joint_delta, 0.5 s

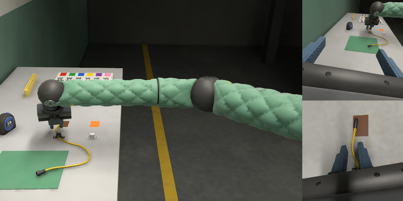R joints 79 21 -82 67 -134 84 81, 1062 -135 28, 45 -31 -84, -56 -83 1, 22. L joints 43 81 -51 129 14 -10 -125, 710 319 194, 80 -59 -11, -60 -77 -19, 110. Torso joints 564. Camera 83 475 629, 59 -69 -41, -75 -66 3

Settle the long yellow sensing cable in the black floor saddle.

R494501495505491485495500
